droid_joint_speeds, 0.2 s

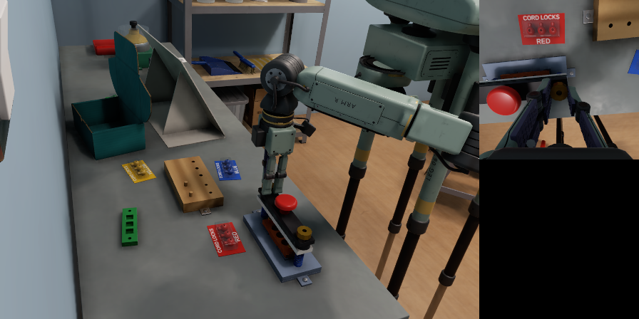R joints -84 101 72 128 70 97 137, 561 106 114, -1 0 -100, -8 -100 0, 25. Torso joints 568. Base. Camera 920 764 611, -34 -79 -51, -93 35 7

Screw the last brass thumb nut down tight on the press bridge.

[0.01, 0.00, 0.00, 0.00, 0.00, 0.00, 0.00, 0.70, 0.000, 0.000, 0.000, 0.00]
